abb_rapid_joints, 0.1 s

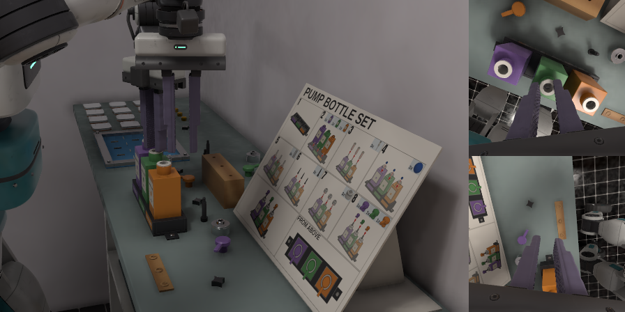R joints 127 54 -106 112 -65 96 -25, 390 -240 229, 0 0 -100, -99 14 0, 21. L joints 109 18 -96 109 -73 85 -51, 361 21 146, 0 0 -100, 64 -76 0, 21. Torso joints 328. Base. Camera 307 -1092 509, 18 93 -33, 98 -18 2
T_ROB_R: MoveAbsJ [127.2,53.5,-105.5,112.1,-64.6,95.9,-25.3], vmax, fine, tool0;
T_ROB_R: g_MoveTo 21.3;
T_ROB_L: MoveAbsJ [109.0,18.2,-96.0,108.5,-72.7,84.6,-51.3], vmax, fine, tool0;
T_ROB_L: g_MoveTo 21.4;
Set_torso [327.6];
Set_base [0.0,0.0,0.0];

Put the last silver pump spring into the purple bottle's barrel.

T_ROB_L: MoveAbsJ [110.5,24.3,-95.7,110.8,-71.4,86.3,-48.8], vmax, fine, tool0;
Set_base [-0.2,0.0,0.0];
